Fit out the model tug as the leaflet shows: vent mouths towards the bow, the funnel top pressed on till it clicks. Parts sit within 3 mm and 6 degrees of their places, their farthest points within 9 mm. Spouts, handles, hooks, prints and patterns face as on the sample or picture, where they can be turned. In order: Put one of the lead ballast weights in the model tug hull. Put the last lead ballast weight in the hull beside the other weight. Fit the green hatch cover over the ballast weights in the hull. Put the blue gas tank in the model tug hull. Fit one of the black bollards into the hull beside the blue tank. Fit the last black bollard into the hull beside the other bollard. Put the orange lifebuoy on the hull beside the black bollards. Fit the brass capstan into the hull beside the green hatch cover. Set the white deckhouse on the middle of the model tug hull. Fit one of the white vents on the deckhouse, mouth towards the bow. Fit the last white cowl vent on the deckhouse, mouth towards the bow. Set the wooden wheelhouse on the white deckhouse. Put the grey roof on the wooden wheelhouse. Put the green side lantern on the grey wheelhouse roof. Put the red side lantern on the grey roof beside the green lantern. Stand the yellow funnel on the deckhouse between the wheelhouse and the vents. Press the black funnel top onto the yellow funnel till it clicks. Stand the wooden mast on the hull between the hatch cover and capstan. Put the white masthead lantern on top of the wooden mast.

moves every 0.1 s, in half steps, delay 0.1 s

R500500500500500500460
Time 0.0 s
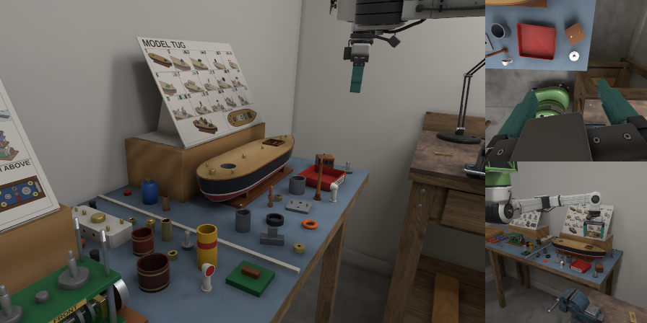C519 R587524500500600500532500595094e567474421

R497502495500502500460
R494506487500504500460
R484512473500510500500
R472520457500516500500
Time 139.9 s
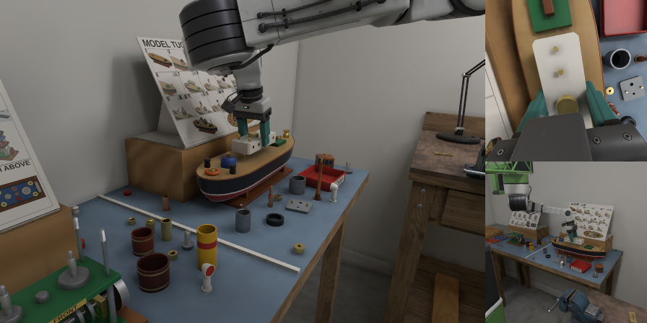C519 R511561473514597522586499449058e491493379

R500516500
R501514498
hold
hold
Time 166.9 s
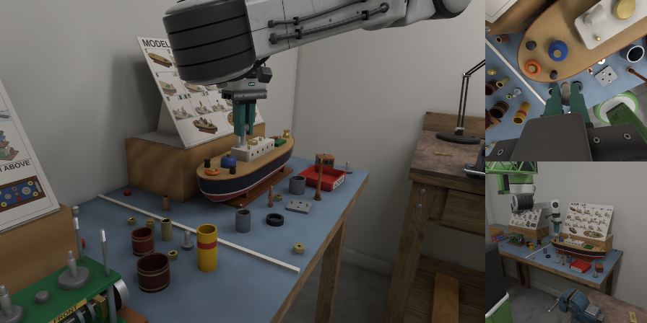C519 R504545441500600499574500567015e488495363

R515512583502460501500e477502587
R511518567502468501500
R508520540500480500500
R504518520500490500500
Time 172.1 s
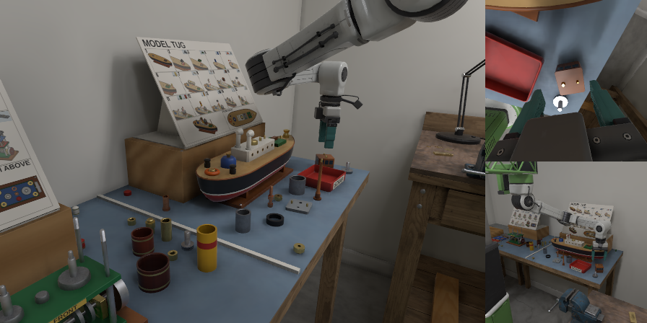C519 R574574515499600499498501600072e518511456

hold
R500504500
hold
hold
hold
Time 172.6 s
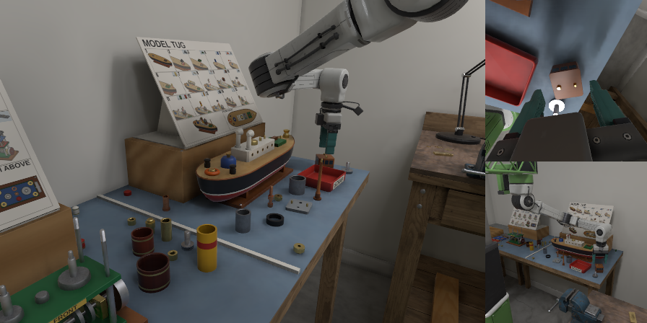C519 R575577516499600500499500600072e519512456

R498510499501500498500
R497522501
R499540502
R502550501
R501544498
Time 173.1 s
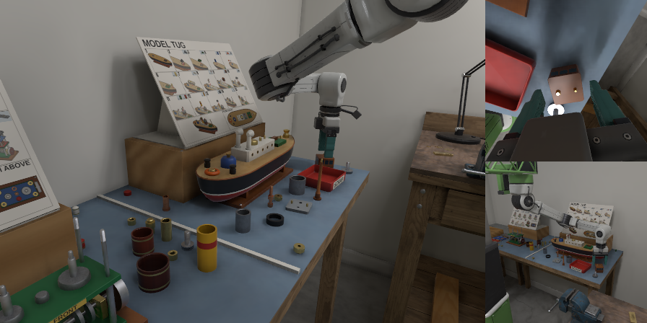C519 R574583516500600500498500600072e520516454

R500530500
R500514500
hold
hold
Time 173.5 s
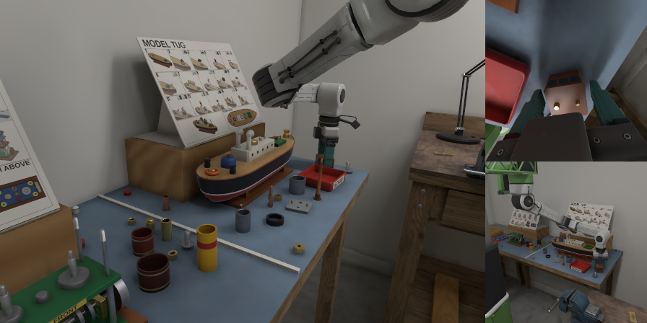C519 R574589516500600500499500600072e521518453

R500498500500500500493
hold
R500500500500500500493
R500500500
R500500500500500500493
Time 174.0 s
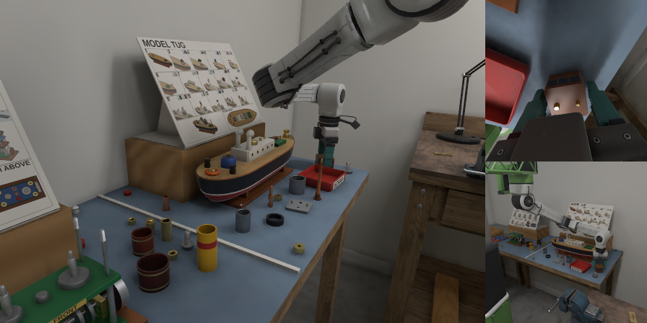C519 R574589516500600500499500600065e521518453

hold
R500498500500500500493
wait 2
R500500500500500500493
hold
R500500500500500500493
hold
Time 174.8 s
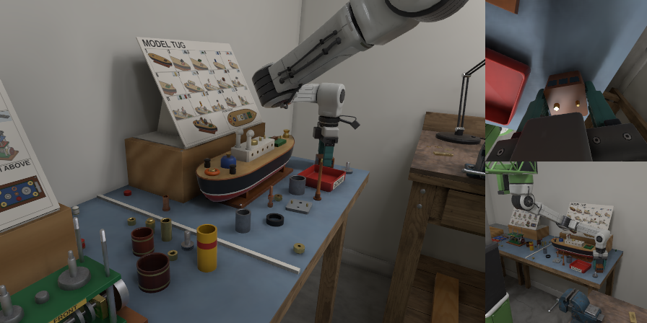C519 R574588516500600500499500600058e521518453

hold
R501500498500500500493
hold
R500500500500500500493
hold
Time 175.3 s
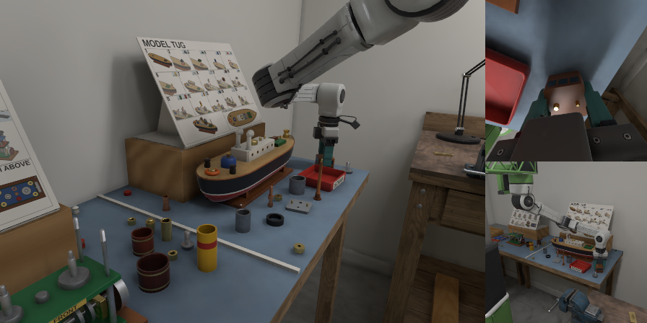C519 R574588516500600500499500600052e521518453

hold
hold
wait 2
R500490500e495490503
R500478500e492484504
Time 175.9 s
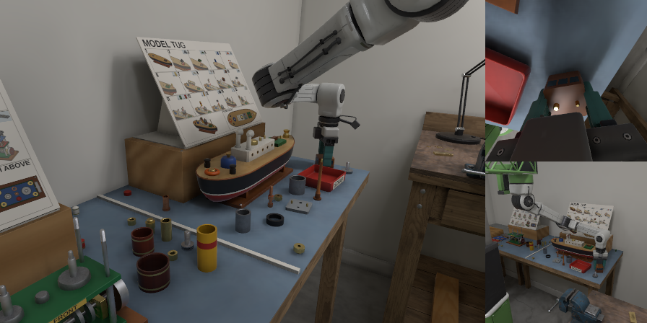C519 R574588516500600500499500600052e521517454

R498456499e488478504
R497436497e482474504
R486414491500504500500e470464501
R475404485500508500500e462458494
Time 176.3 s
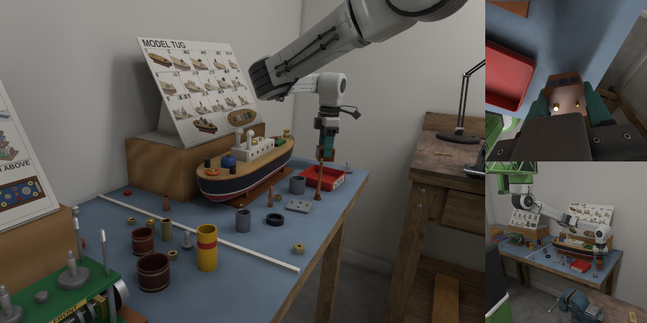C519 R573575515500600500500500600052e517511454

R455408477500512500500e452456480
R441420468498516499500e444460467
R425438458498522499500e437466449
R415456453500524500500e437474437
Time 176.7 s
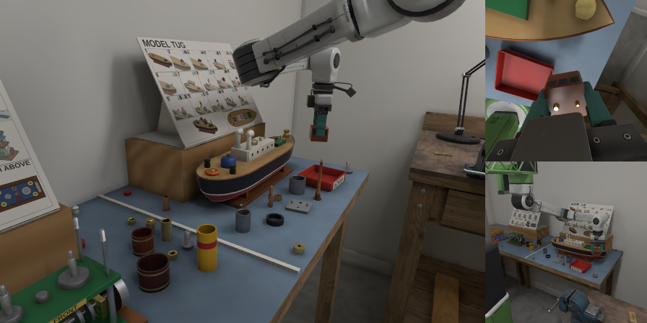C519 R561559509501600500511500599052e505503447

R408470448500524500500e438478427
R406474448499526502500
R406476448497526501500
R405476449500526500500
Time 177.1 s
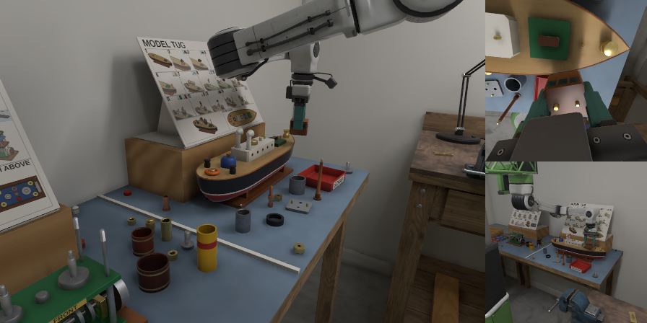C519 R542553498500600500530500596052e493499431

R407478450500526500500
R410482449500526500500e464472418
R420490456499522502500
R436500464500518500500
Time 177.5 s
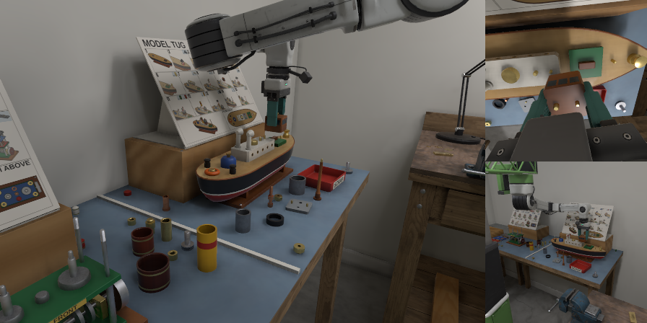C519 R523549487500600500546499589052e485494414

R461510479500512500500
R478514489
R493510496
hold
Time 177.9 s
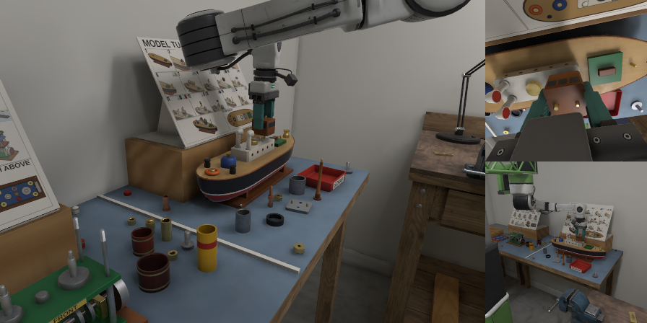C519 R517552484500600500551499586052e484495408

hold
hold
R500504500
R500510500497500501500
R500514500
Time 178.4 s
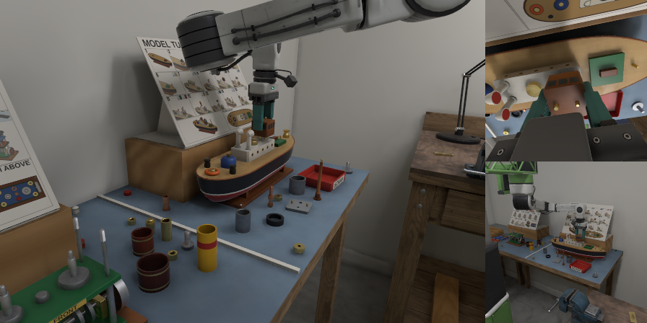C519 R517553484500600500551500586052e485495408

R502512501
hold
R500502500
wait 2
R500506500
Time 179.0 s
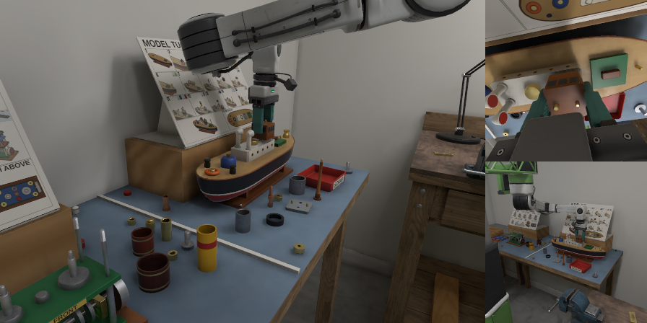C519 R517554484500600499551501586052e485496409

R500510500
R500512500
R500512500
R500510500
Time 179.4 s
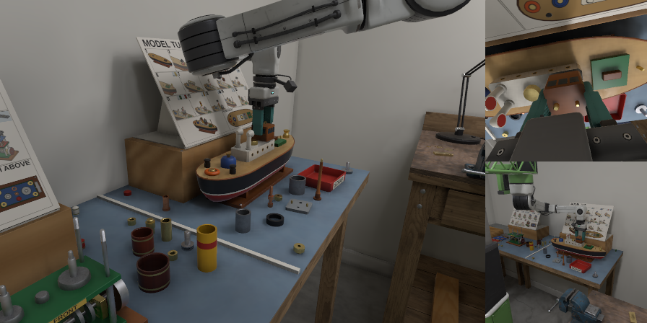C519 R517556484500600499551500586052e485497408

R500506500500500500513
hold
hold
hold
hold
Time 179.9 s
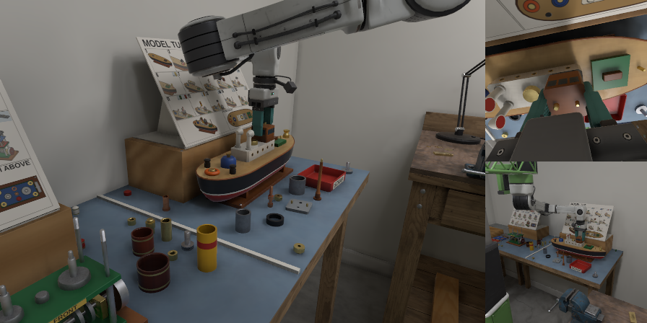C519 R517556484500600499551501586059e485498408

hold
hold
hold
R502490501
R502478501
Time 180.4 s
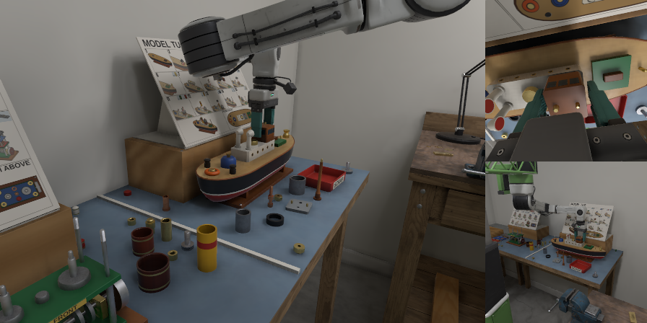C519 R517557484500600499551500586065e485497408

R500458500
R502444494500500500516e491466501
R518456466500498500500
R533478433500494500500
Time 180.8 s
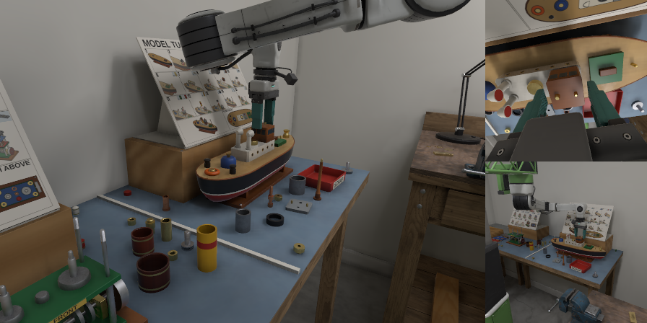C519 R517548483500600500551500586065e484492407

R542500411500492500500
R546514406500490500500
R549522404500490500500e504524432
R546526406500490500500e506520432
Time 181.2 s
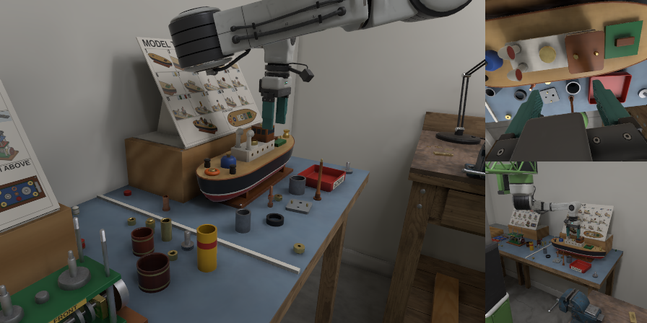C519 R526548465500600500545500589081e483497393

R545534410498492499500
R543546415499492497500
R537562428500494500500
R530578442500494500500
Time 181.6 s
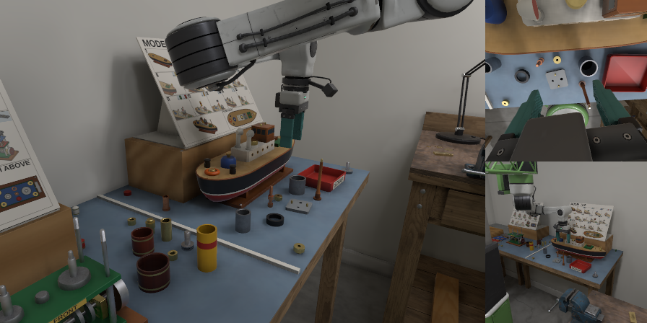C519 R536557447500600500540500592081e487504379

R520590458e526538454
R514596471e525534464
R508586484e520530477
R505570491e517526487
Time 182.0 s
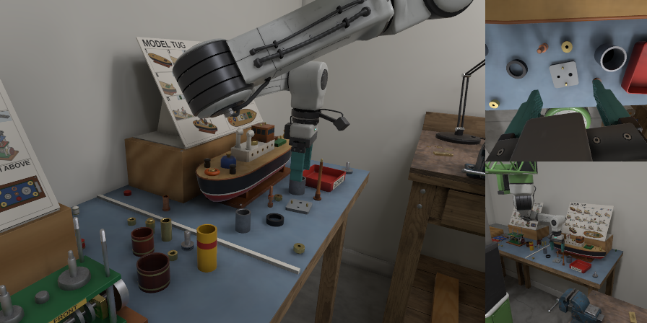C519 R540576439500600500538500593081e492512371

R501548496500498500500e510518495
R500530500e505510497
R500514500e503504499
Re503502499
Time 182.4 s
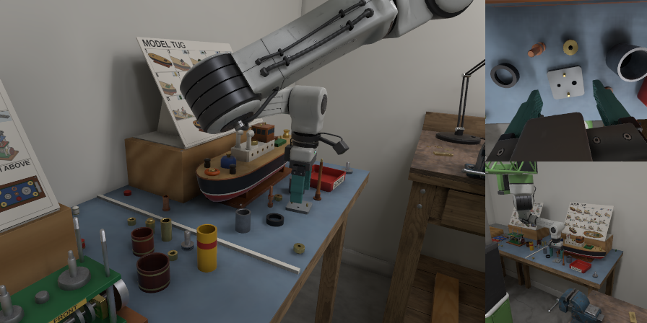C519 R540585438500600500537500593081e494514370

hold
hold
R499504502
R499512502
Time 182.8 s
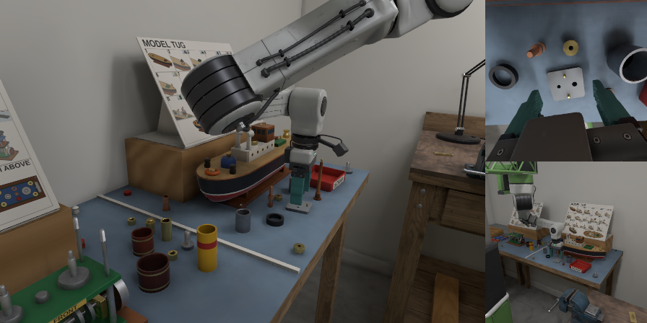C519 R540585438500600500537500593081e494515370

R502524501
R502530501
R500526500498500499500
R500518500
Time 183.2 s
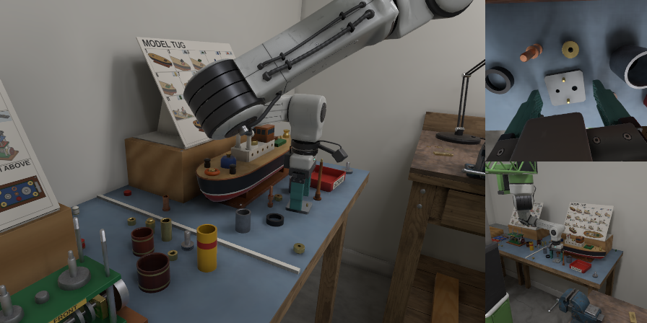C519 R540591438500600500537500593081e495517370

R500510500
hold
hold
R500498500500500500493
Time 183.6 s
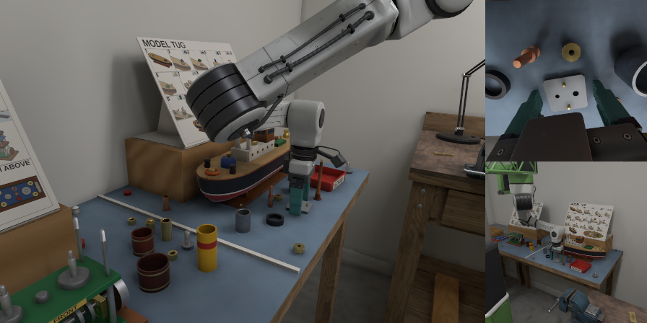C519 R540592438500600499537501593081e495517370

hold
R500500500500500500493
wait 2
R502498501500500500493
hold
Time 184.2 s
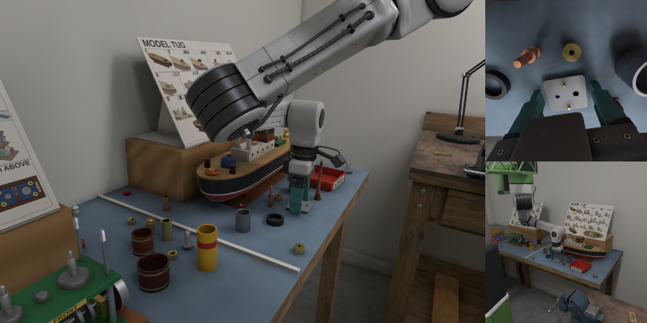C519 R540592438500600499537501593074e495517370

hold
R500500500500500500493
hold
R500500500500500500493
hold
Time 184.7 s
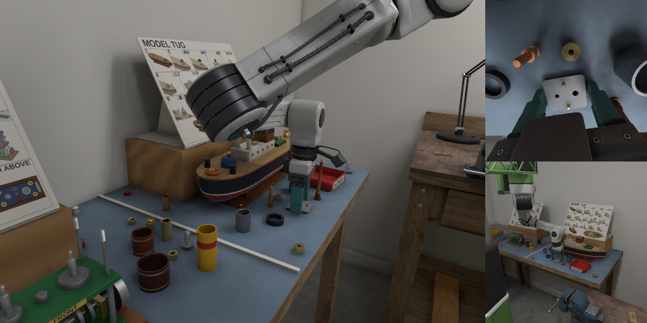C519 R540592438500600499537501593062e495517370

R500500500500500500493
hold
R500500500500500500493
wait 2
R500490500
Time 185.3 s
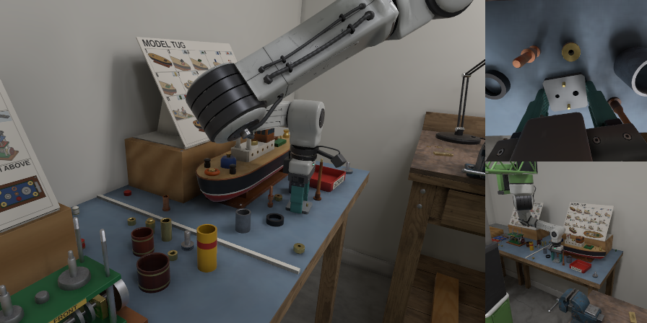C519 R540593438500600499537501593059e495517370

R500478500500502500500
R496464505502516501500
R494454511500532500500
R492448516500546500500e464448539
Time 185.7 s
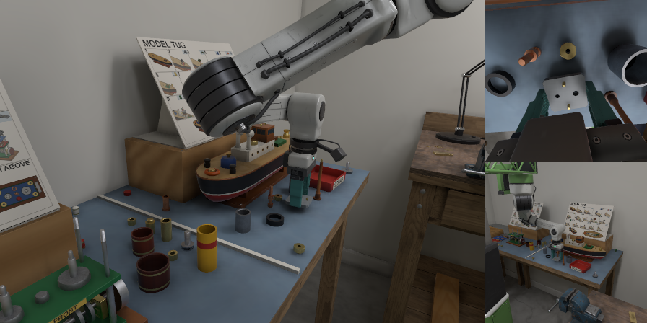C519 R539586439500600500548500588059e492513372

R491448520500556500500e462438544
R491448522500560500500e465436543
R488450523500562500500e470436541
R488454523500562500500e474438540
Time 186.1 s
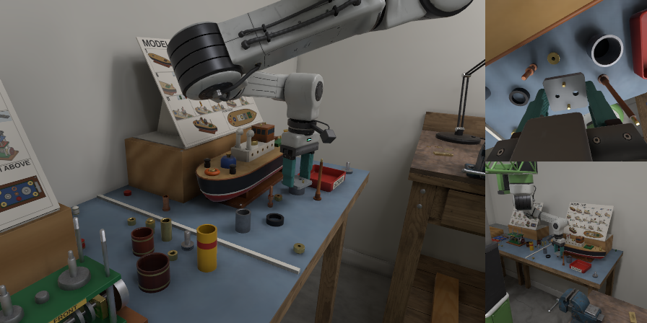C519 R537575444500600500580500560059e485500381

R488454523500562500500e477436537
R491454522500564500500
R489454522500564500500
R488456523500562500500
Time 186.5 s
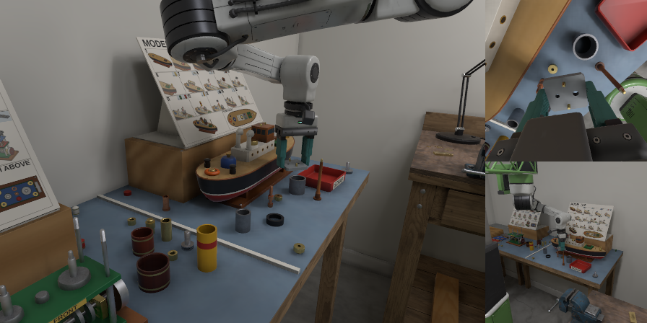C519 R535565448500600500598500518059e481487389

R487458525500562500500
R489460526500562500500
R489460526500564500500e493446521
R487460525500564500500
